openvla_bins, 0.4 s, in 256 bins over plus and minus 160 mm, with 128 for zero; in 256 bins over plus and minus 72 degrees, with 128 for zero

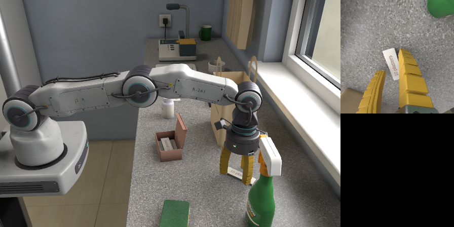R 195 173 858, 1 87 49, -62 39 -68, 58. Camera 589, -1 -87 -49

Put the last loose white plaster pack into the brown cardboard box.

129 135 132 128 128 128 73
